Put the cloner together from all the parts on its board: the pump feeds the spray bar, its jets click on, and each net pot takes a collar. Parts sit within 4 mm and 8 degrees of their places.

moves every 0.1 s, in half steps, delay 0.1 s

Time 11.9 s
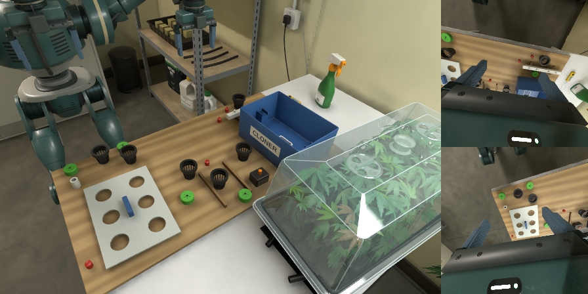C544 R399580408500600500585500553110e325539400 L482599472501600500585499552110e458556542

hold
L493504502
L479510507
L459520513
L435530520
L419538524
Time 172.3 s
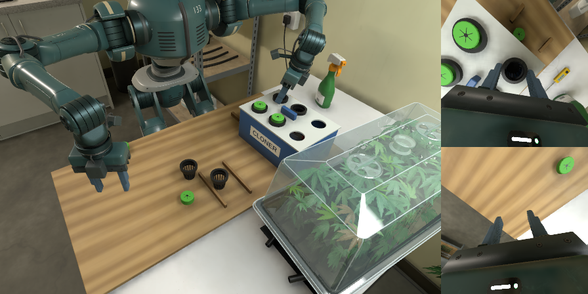C544 R437632350500600500600500505052e383575401 L556633452475596512545500589053e584572518

L501500498500500500516
hold
hold
hold
L498492499
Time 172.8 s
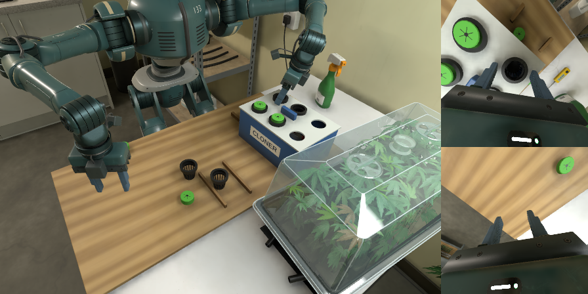C544 R437632350500600500600500505052e383575401 L556633452475596512545500589069e584572518

L495476496e495482496
L487462482498504496500
L473456463496508492500
L458462443494512488500
L445478428491516485500
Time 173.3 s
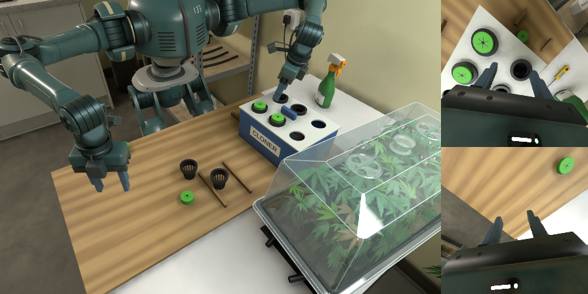C544 R437632350500600500600500505052e383575401 L551624445481598511549500587069e581566511

L437492416490518484500
L432500412490518484500e449480410
L433502411487520484500e442482412
Re502492501 L435506412487520484500e440492416
L435514412486518486500e436498420
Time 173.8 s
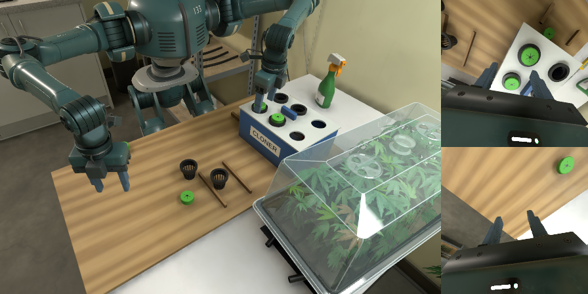C544 R437632350500600500600500505052e383575401 L535623424495600504562499578069e570562492

L435526415486518486500
L437538416486518486500
L437544419486518486500
L440548418484516487500
L440550418485516490500
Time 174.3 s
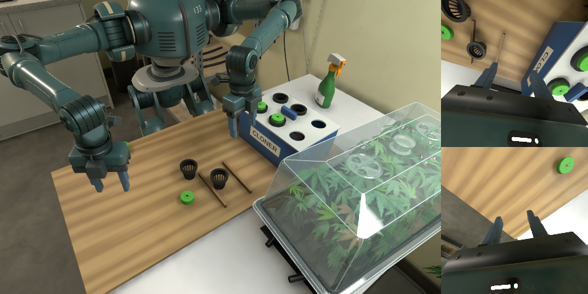C544 R437632350500600500600500505052e383574402 L518632402508599492574499567069e552565472

L441550420485518490500
L440550421486518489500
L450542434486514492500
L465528454489510494500
L484516472
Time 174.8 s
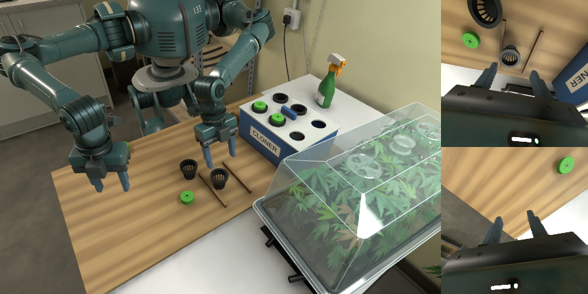C544 R437632350500600500600500505052e383574402 L502644382515597479583500556069e529577459

L493508487497502497500
L498504496
hold
L500500500
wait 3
L504510501
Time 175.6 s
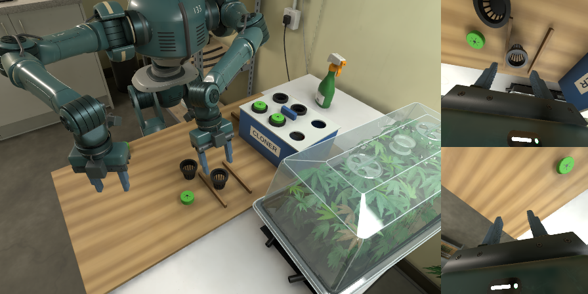C544 R437632350500600500600500505052e383574402 L501645380516596477583499555069e527578458

L506524502499500502500
L503538503
L502544501
L500536500
L500524500
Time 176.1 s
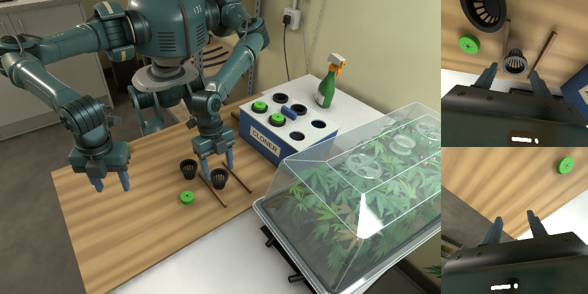C544 R437632350500600500600500505052e383574402 L502654381515596477583500555069e528582458

L498512499
hold
L500500500
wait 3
L500500500500500500482
hold
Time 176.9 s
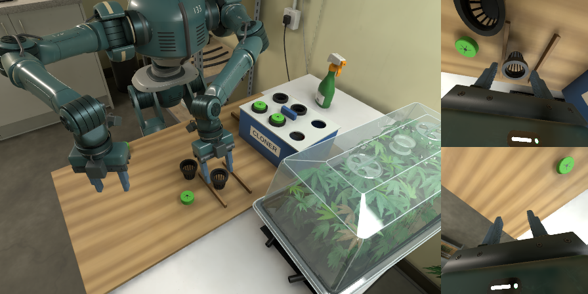C544 R437632350500600500600500505052e383574402 L502655380515596477583500555069e527583457

hold
hold
hold
hold
L502490501
L502474501
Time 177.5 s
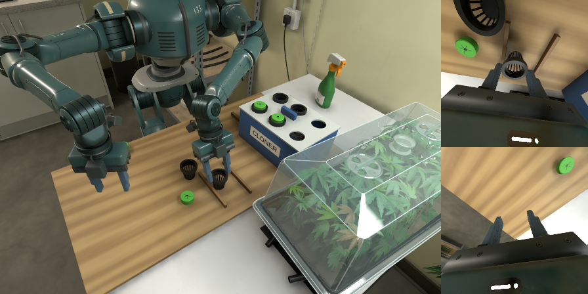C544 R437632350500600500600500505052e383574402 L502655380515596477583500555052e527583457

L513452506
L530430511
L555422518
L574426526e563442533
L586434530
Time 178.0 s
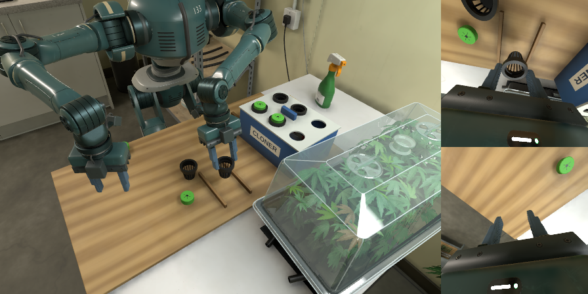C544 R437632350500600500600500505052e383574402 L510639383515596476583501555052e538571463

L589436533
L589438533
L589438533503500500500
L592442533
L595450532
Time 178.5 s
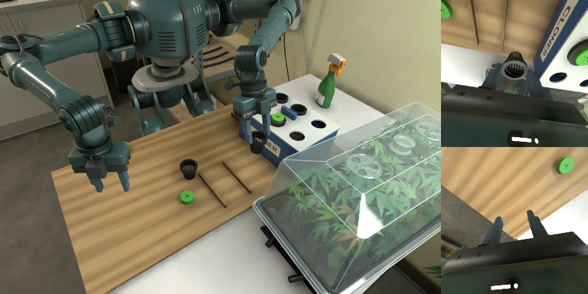C544 R437632350500600500600500505052e383574402 L534622392515596477584500555052e555562475

L599468536
L601488537
L587502532
L559508522
L533510514500500500500
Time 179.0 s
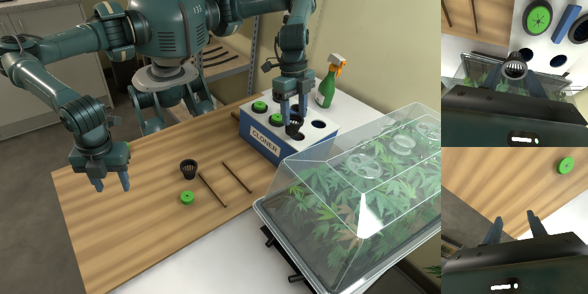C544 R437632350500600500600500505052e383574402 L557617400515596477584500555052e566561486

L516506505
hold
hold
L500500500
hold
hold
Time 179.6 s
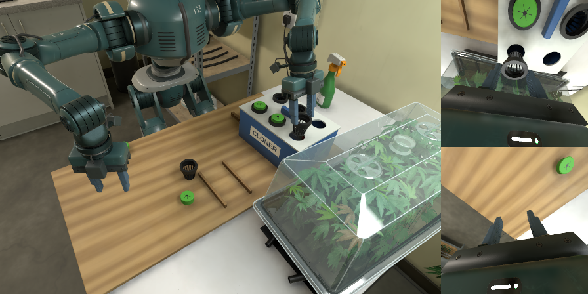C544 R437632350500600500600500505052e383574402 L561618402515596477584500555052e568563488

hold
L497510503
L496526505
L497554503e504514498
L499574502
L499560502
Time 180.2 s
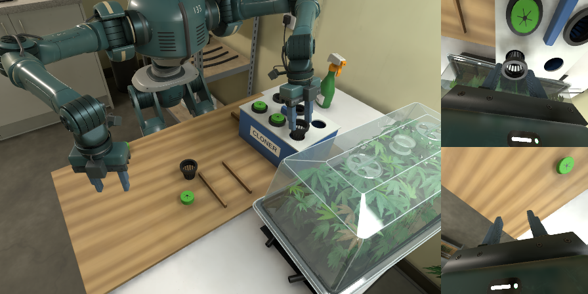C544 R437632350500600500600500505052e383574402 L561628403515596477583500555052e569566488

L500532500
L500510500
hold
hold
L500502500500500500517
hold
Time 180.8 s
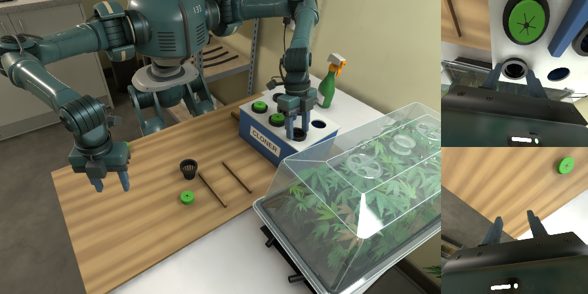C544 R437632350500600500600500505052e383574402 L561632403515596477584500555052e569567487

hold
hold
L497490500
L493474499500502500500
L475464496500506500500
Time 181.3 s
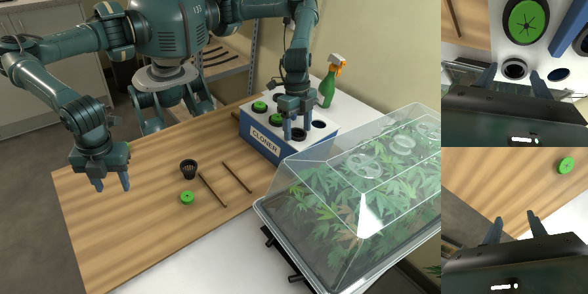C544 R437632350500600500600500505052e383574402 L561632403515596477584500555069e569567487

L451464491500514500500
L423474487500522500500
L403490484500526500500
L390506484500530500500
L387518484500530500500
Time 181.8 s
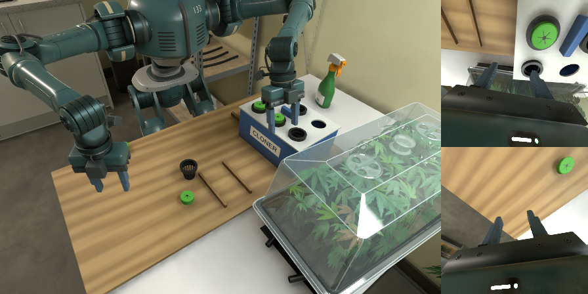C544 R437632350500600500600500505052e383574402 L542625400511596474592500540069e563564482

L389526482502530501500e457506458
L389532482502530501500e454512455
L391534482500530500500e453516457
L392536485499530502500e450520457
L390538484499530502500e444522458
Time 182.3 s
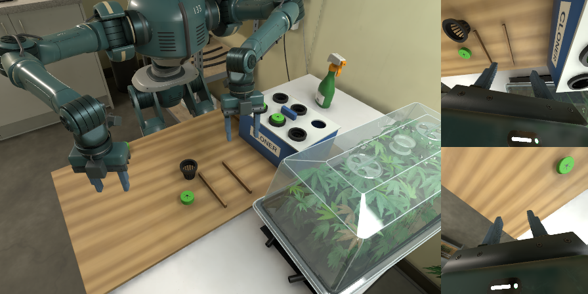C544 R437632350500600500600500505052e383574402 L516632396505596473599499516069e554566472

L390536484500530500500
L392536485500530500500
L394534484500528503500
L410530487500524503500
L438520491500518500500
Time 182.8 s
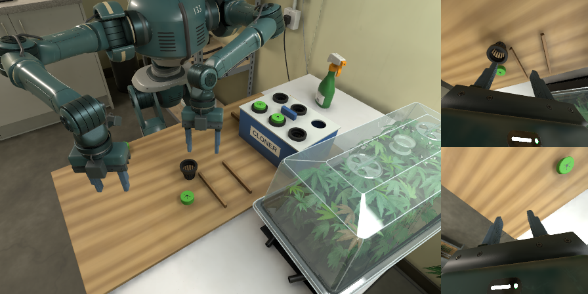C544 R437632350500600500600500505052e383574402 L485642391496596473599500487069e534575460

L465512495498510499500
L484506497
L494502498500502500500
hold
hold
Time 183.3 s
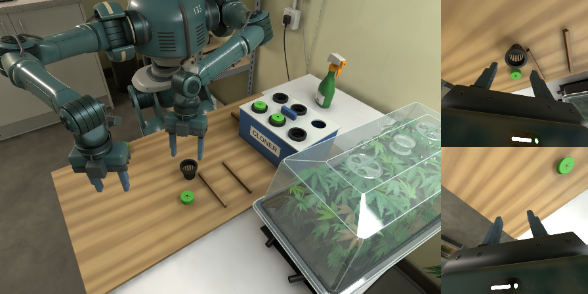C544 R437632350500600500600500505052e383574402 L478645390495596473598500480069e530577459

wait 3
L502510501
L504524501
L503538503
L502544501
L498538499499500502500
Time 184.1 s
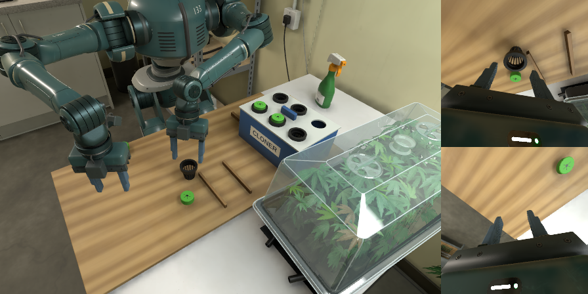C544 R437632350500600500600500505052e383574402 L478649390495596473598500480069e530579459

L500526500
hold
L500502500
hold
hold
L500500500500500500482
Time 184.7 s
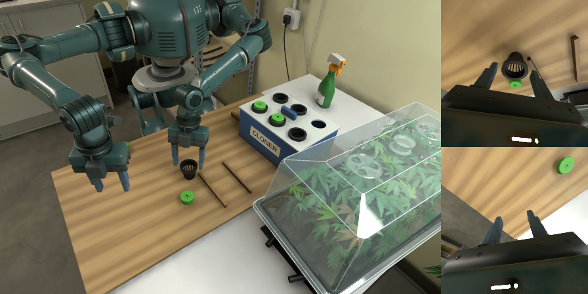C544 R437632350500600500600500505052e383574402 L478655390494596473598500480069e530582458

hold
hold
hold
L500498500
L502484501
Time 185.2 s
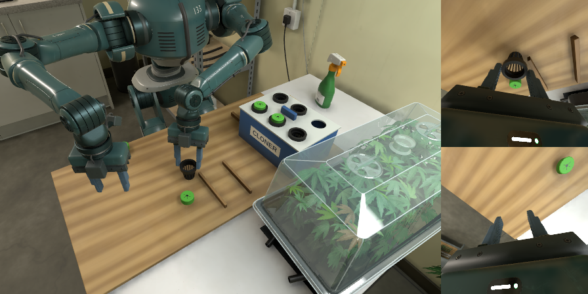C544 R437632350500600500600500505052e383574402 L478655390494596473598500480054e530582458

L506466502500498500500
L522444505500494500500
L541432510500490500500
L567434515500486500500
L586444520500482500500
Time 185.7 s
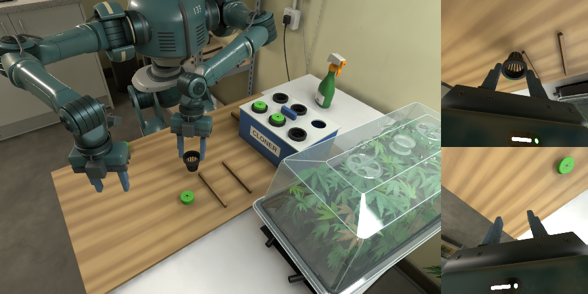C544 R437632350500600500600500505052e383574402 L484642392496596472599500485053e538574462

L596448524500480500500
L595450525501478498500e562460544
L595450525503478500500e556462548
L596450524502480501500
L598452525500480500500
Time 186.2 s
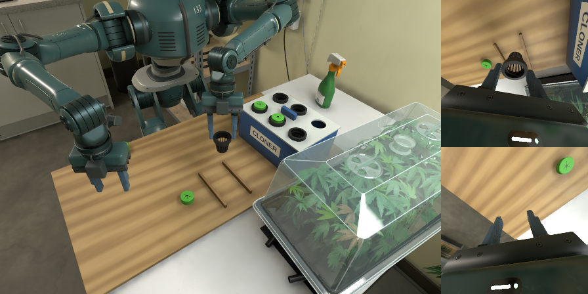C544 R437632350500600500600500505052e383574402 L509629398501596472600500504053e555564474

L595450525501478498500
L595452525501478498500
L596452524500478500500
L600456526500478500500
L602460526501478498500e531484548
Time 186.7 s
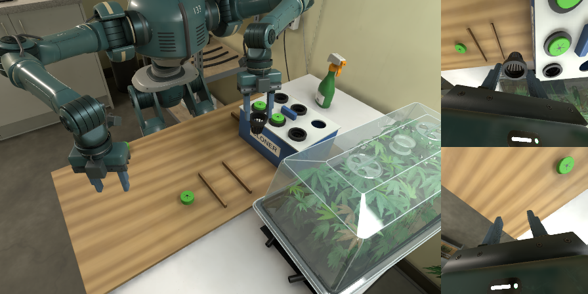C544 R437632350500600500600500505052e383574402 L532617404505596473598501521053e564560485

L602472526501478498500e528488545
L604484527500478500500e529498547
L608496528500476500500e529506547
L608504528500476500500
L601520527500478500500
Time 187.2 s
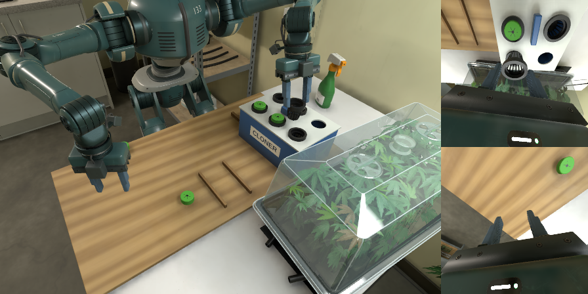C544 R437632350500600500600500505052e383574402 L563611412511596475590501543053e574559500

L591536524501480498500
L566536517501486498500
L538524510498490499500
L519512505
L509506502
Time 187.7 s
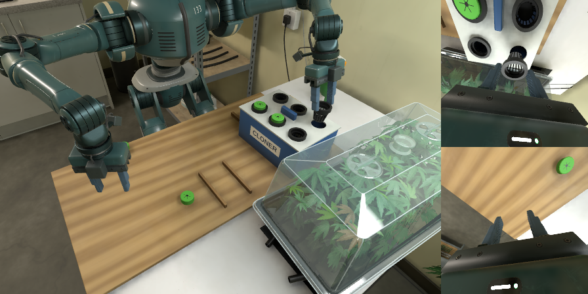C544 R437632350500600500600500505052e383574402 L580617417515596476584500554053e578564504

L503504500
hold
hold
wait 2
L497510503
L496524505
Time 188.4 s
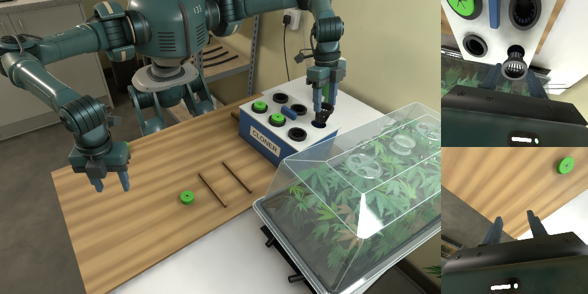C544 R437632350500600500600500505052e383574402 L581618417515596476584500555053e578564505

L499554504
L500572500
L500562500
L500532500
L500510500
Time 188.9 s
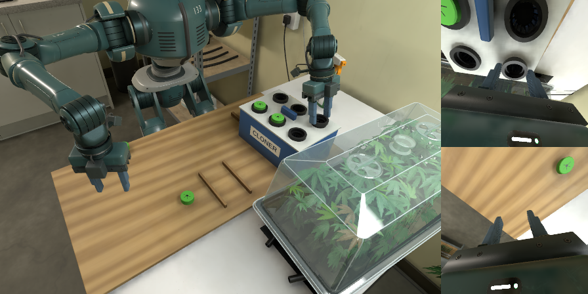C544 R437632350500600500600500505052e383574402 L581631418515596476584500555053e579569505

hold
hold
L500502500502498501514
hold
L500500500500500500500
hold
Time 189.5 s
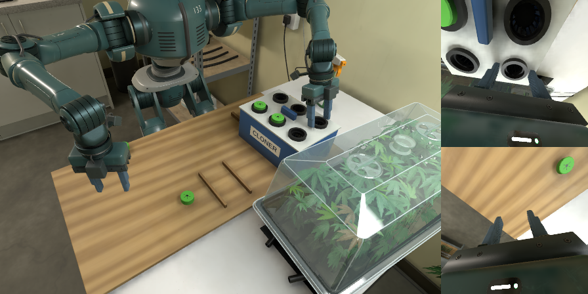C544 R437632350500600500600500505052e383574402 L581633418515596477583501556067e579570504

L500490503500500500500e499490502
L501476506502496501500e497484503
L499466514503488503500e498480506
L498466524505480504500
L498476534507474503500
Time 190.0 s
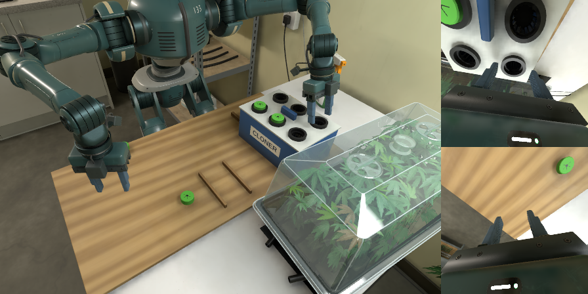C544 R437632350500600500600500505052e383574402 L581628419515596478581501559067e579567505

L499486540508468506500
L497494542508464506500
L496498543508464509500
L496500543508464509500
L496502543508464509500
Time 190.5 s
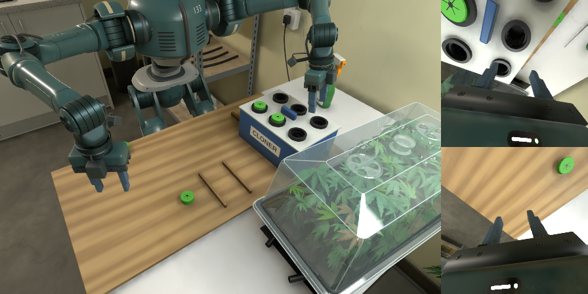C544 R437632350500600500600500505052e383574402 L580625430513599490558501581067e580565511

L496500543505464509500
L495500545505466509500
L496500543505466509500
L495502542504464511500e506500528
L495502542504464511500e505496535
